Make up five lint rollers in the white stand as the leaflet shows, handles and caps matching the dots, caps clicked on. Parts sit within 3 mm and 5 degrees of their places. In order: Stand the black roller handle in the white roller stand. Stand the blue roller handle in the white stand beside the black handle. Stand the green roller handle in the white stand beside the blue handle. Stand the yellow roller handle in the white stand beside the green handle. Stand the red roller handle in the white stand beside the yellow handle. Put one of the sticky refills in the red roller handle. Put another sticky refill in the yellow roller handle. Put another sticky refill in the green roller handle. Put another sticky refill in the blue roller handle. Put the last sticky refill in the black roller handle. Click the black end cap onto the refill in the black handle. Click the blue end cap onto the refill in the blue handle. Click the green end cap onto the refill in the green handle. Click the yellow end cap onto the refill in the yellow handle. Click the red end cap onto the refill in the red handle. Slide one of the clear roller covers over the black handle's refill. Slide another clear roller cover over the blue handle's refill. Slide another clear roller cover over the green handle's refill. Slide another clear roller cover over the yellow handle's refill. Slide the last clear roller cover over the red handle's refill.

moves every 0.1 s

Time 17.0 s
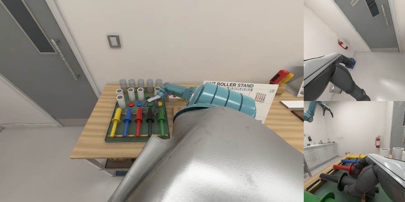C546 R498639355489564424402480498049t515515625i521579625m504579625e555585338 L368522214500600500585500447096t515512623i521394624m504394625e400526152 E442546

R500516500
R500508500
R500503500
hold
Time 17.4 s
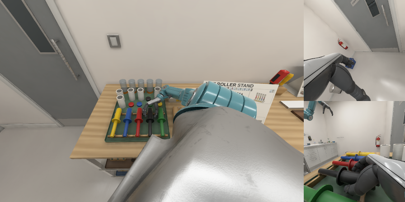C546 R498645355489564424402480498049t515515625i521579625m504579625e551587338 L368522214500600500585500447096t515512623i521394624m504394625e400526152 E442546

Rt500503500i500497500m500497500
Rt500509500i500492500m500492500
Rt500512500i500488500m500488500
Rt500512500i500489500m500488500
Rt500507498i500496499m500498499
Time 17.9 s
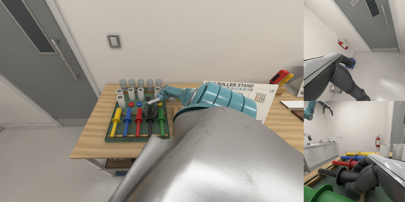C546 R498645355489564424402480498032t515523625i521570626m504570626e551586338 L368522214500600500585500447096t515512623i521394624m504394625e400526152 E442546

Rt501519495i500489497m500496498
Rt503531489i499482494m500492496
R500500500500501500500t503531488i499480493m500490496
Rt503532488i499477493m501488496
hold
